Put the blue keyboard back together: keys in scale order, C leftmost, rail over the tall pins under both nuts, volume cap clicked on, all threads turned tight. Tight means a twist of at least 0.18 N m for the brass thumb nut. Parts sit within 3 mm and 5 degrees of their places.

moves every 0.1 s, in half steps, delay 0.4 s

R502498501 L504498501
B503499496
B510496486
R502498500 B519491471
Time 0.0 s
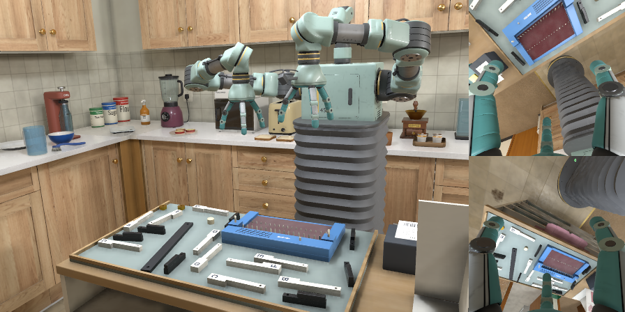C514 R506557596500600500588500452142t500418647i571541647m429541647e465516650 L551543532500600500412500548142t500582647i571459647m429459647e621493533

B529485456
L489502499 B537481444
B543478436
B546476430
B548474427
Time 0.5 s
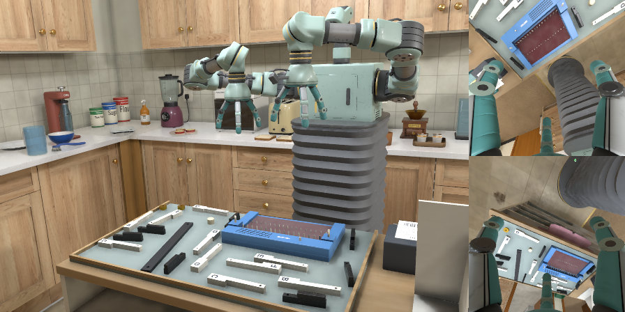C514 R500556599500600500585500447142t500418647i571541647m429541647e462516653 L542542532500600500415500553142t500582647i571459647m429459647e613493531

B547474427
B544476431
B539479439
B533483450
B525488462
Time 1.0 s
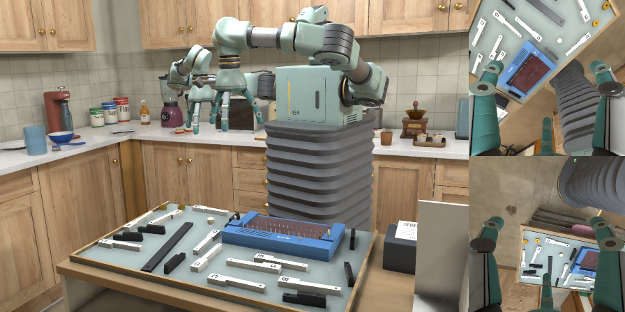C514 R467557612500600500570500429142t500418647i571541647m429541647e446516673 L492543537500600500430500571142t500582647i571459647m429459647e565493520

B515493476
R512494497
hold
hold
hold
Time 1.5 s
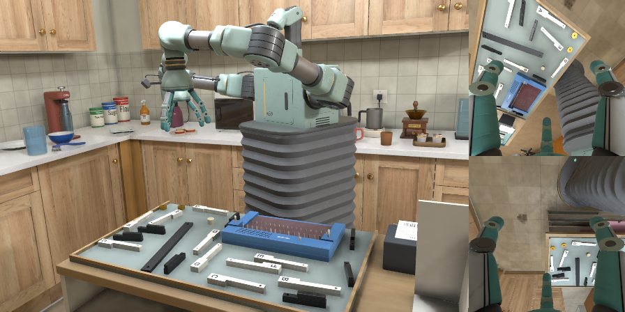C514 R446557629501600500556499417142t500418647i571541647m429541647e436516694 L456543551501600500444501583142t500582647i571459647m429459647e523493519

hold
hold
hold
hold
hold
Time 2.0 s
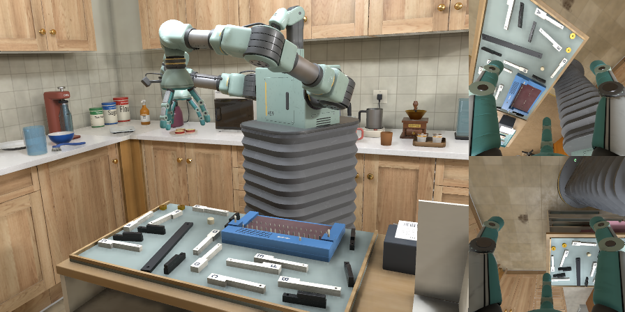C514 R448557629500600500555500417142t500418647i571541647m429541647e436516696 L457542551500600500445500583142t500582647i571459647m429459647e520493520

hold
hold
hold
hold
L513512476500492500500t500494500i495503500m505503500
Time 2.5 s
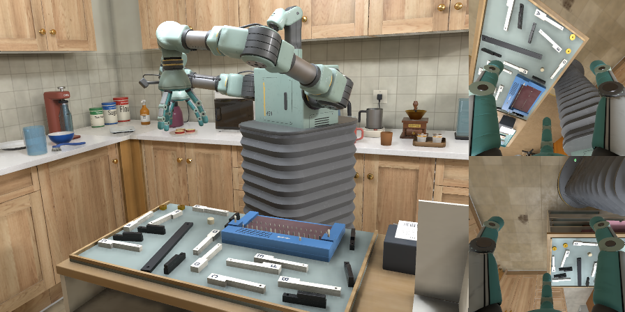C514 R447557629500600500555500417142t500418647i571541647m429541647e435516696 L456543551500600500445500583142t500582647i571459647m429459647e519493520

L527526450500482500500t500488500i489506500m511506500
L542546413500466500500t500488500i490506500m510506500
L551560390500454500500t500491500i491505500m509505500
L557568376500442500500t500494500i491506500m509506500
L559572374500434500500t500495500i490506500m510506500
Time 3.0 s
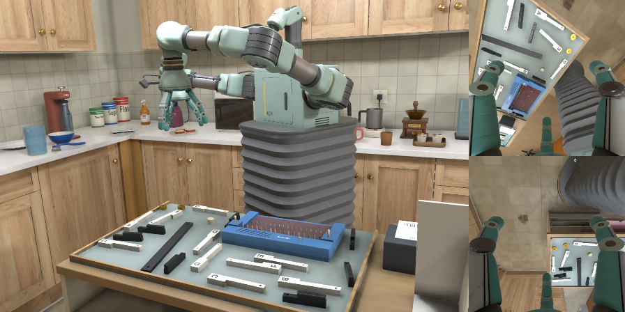C514 R446557630500600500555500417142t500418647i571541647m429541647e435516696 L457544550500600500443500582141t500579647i568461647m432461647e519493520

L559572374500426500500t500495500i490506500m510506500
L557572376500420500500t500493500i490505500m510505500
L557572374500414500500t500493500i490505500m510505500
L559572374500412500500t500492500i490506500m510506500
L558572372498410500500t500492500i490506500m510506500
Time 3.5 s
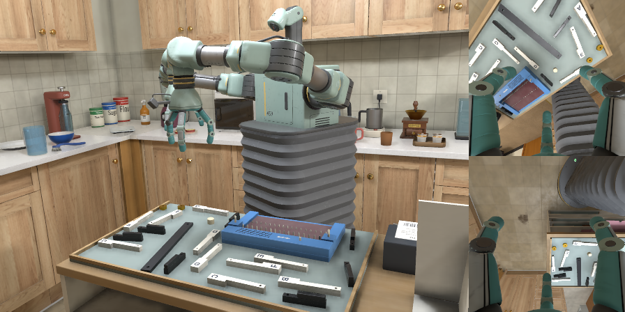C514 R447557629500600500555500417142t500418647i571541647m429541647e435516696 L467556527500600500418500557108t500565647i553470647m447470647e532502505

L559572374498410500500t500491500i490506500m510506500
L559572374498410500500t500491500i490506500m510506500
L557572374500410500500t500491500i489506500m511506500
L557572374500412500500t500489500i489506500m511506500
L557572374500416500500t500488500i489506500m511506500
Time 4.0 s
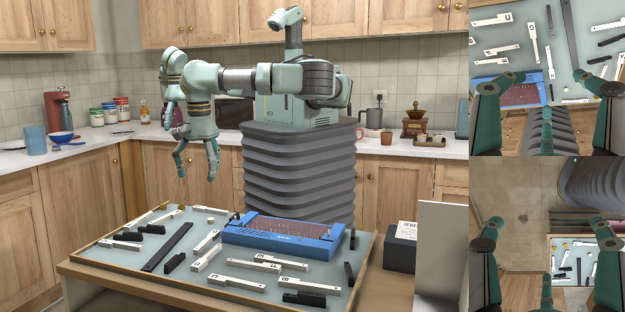C514 R447557629500600500555500417142t500418647i571541647m429541647e436516696 L478572501500600500400500499079t500554647i539478647m461478647e547513494

L557574376498420500500t500487500i495503500m505503500
L556578381498426500500t500487500i495503500m505503500
L551590392498434500500t500487500
L544602406498442500500t500493498i489507496m511507496
L530602439498458500500t500497500i499501500m501501500
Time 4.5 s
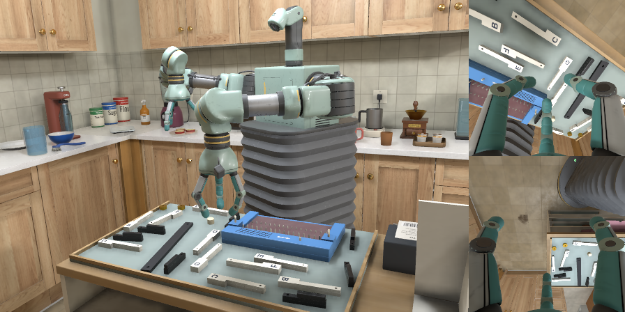C514 R447557629500600500555500417142t500418647i571541647m429541647e435516696 L489587475500600501420500440046t500538647i524486647m476486647e558524489

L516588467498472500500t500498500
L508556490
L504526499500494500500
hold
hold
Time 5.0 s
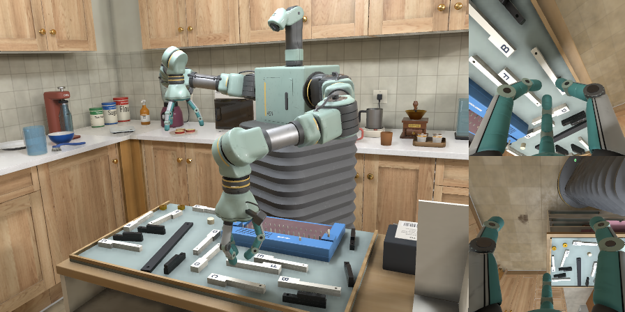C514 R447557629500600500555500417142t500418647i571541647m429541647e435516696 L498607455500600500451500413026t500525646i517490646m483491646e560536488

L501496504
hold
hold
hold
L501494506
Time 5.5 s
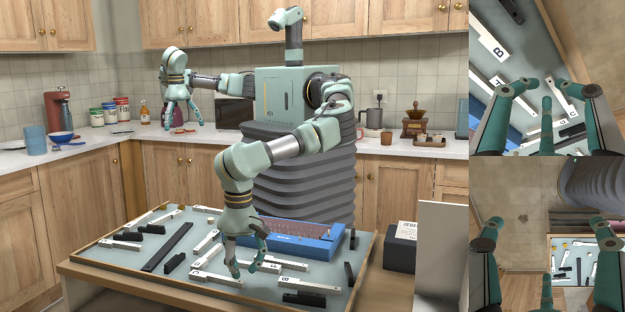C514 R447557629500600500555500417142t500418647i571541647m429541647e435516696 L499612454500600501455500411030t500523647i520489647m480489647e559540489

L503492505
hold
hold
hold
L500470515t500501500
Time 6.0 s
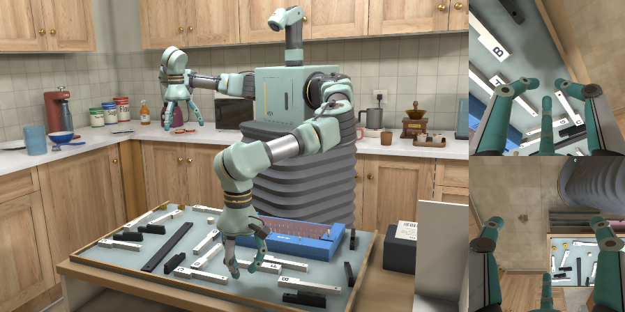C514 R447557629500600500555500417142t500418647i571541647m429541647e435516696 L499612454500600500455500411030t500523647i520489647m480489647e559540489

L496448534
L489438577e521480493
L483452620
L476470650500502500500
L477486663
L476494667500504498500
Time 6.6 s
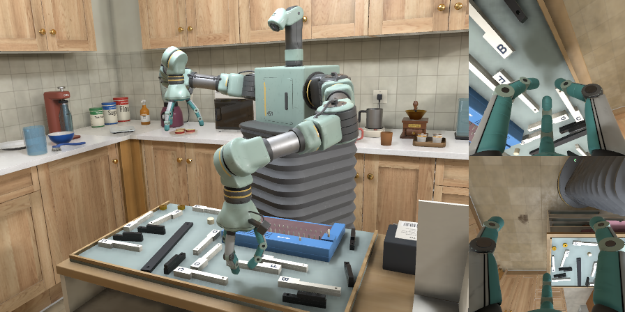C514 R447557629500600500555500417142t500418647i571541647m429541647e435516696 L498609456500600500455500411030t500524647i520489647m480489647e561538489

L474498667
L474498667500504500500
L474498667
L476498667502504500500
L476498667502504500500
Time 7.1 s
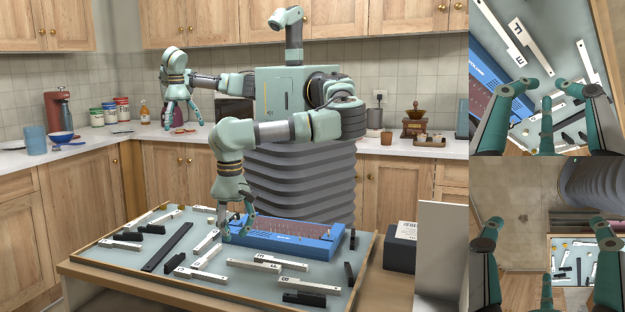C514 R447557629500600500555500417142t500418647i571541647m429541647e435516696 L494603484500600500454500411030t500524647i520489647m480489647e564537488

L476498665
L476498667500504500500
L476498665
L476500667
L475510663502502500500
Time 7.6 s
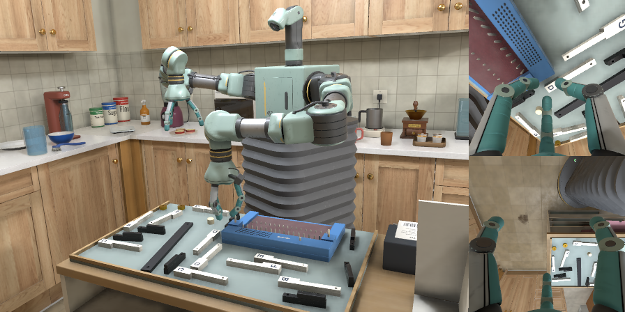C514 R447557629500600500555500417142t500418647i571541647m429541647e435516696 L488603518500600499452500412030t500524647i520489647m480489647e553540491

L478522656502502500500
L484542617
L492554576
L498546533
hold
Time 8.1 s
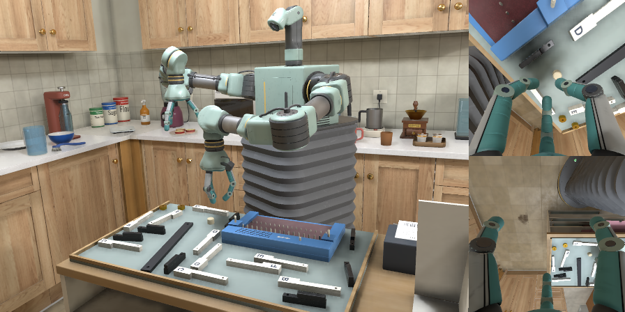C514 R447557629500600500555500417142t500418647i571541647m429541647e435516696 L482603552500600499450499413030t500524647i520489647m480489647e531545502

L502506501500502502500
hold
hold
hold
L502498500
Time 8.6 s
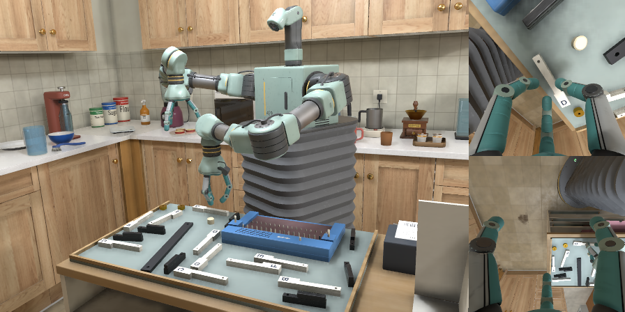C514 R447557629500600500555500417142t500418647i571541647m429541647e435516696 L480612568501600499450500413030t500524647i520489647m480489647e522552512

hold
L503500495
hold
hold
L504498499
